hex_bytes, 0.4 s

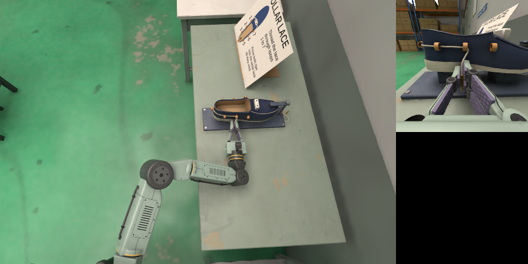R 166 956 406, -1 1 100, 100 0 1, 4. Base. Camera 1024, 0 93 36, 100 0 0

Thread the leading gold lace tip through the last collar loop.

8027D37FF800800800D87800800800
